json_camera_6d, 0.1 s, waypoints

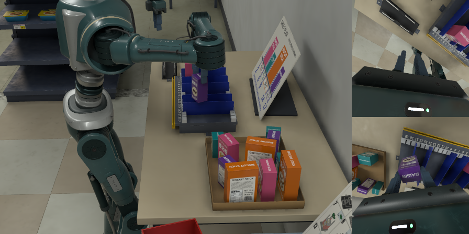R 86 -145 1684, 2 86 51, -45 -45 78, 49. L -79 -392 2020, 2 86 51, 37 47 -80, 24. Base. Camera 1797, -3 -86 -51
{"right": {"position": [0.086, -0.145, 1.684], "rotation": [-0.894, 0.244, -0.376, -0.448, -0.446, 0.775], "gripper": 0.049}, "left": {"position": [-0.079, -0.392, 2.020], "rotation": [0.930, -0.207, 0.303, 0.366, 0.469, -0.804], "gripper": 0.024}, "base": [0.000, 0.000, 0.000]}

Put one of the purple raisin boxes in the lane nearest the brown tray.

{"right": {"position": [0.069, -0.153, 1.705], "rotation": [-0.989, 0.093, -0.119, -0.149, -0.501, 0.853], "gripper": 0.045}, "left": {"position": [-0.079, -0.392, 2.020], "rotation": [0.933, -0.204, 0.298, 0.360, 0.470, -0.806], "gripper": 0.024}, "base": [0.000, 0.000, 0.000]}
